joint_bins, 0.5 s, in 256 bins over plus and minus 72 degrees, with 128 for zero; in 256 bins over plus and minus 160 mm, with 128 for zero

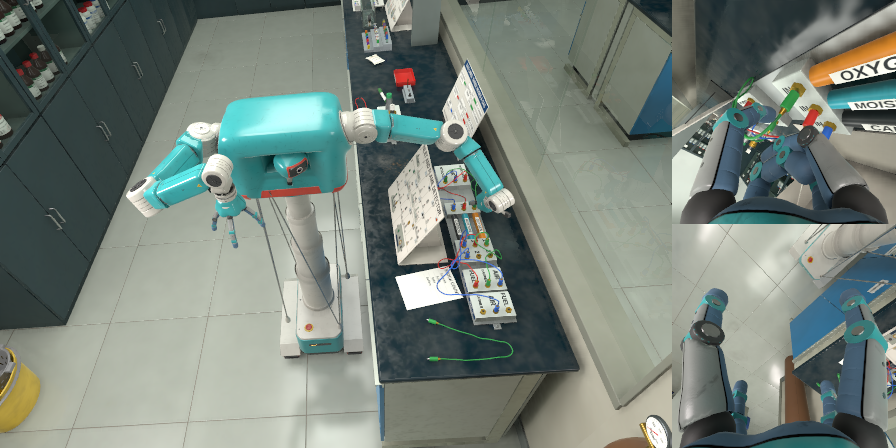R joints 86 40 -46 102 99 -115 -8, 401 -120 1290, 0 0 -100, 0 100 0, 126, tips 0 -73 123, 72 0 123, 0 72 123, -72 0 123. L joints -9 79 -25 60 -100 97 -23, 54 727 948, -70 -8 -71, 71 7 -70, 0, tips 0 -18 96, 20 0 123, 0 17 68, -20 0 123. Torso joints 614. Base. Camera 1268 228 2226, -67 -5 -74, 3 100 -8

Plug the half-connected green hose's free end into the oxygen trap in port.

128 128 128 128 128 128 128 255 128 128 128 128 128 128 128 128 128 128 128 128 128 127 128 128 128 127 128 0 128 128 128 128 128 128 128 128 128 128 128 128 128 128 128 128
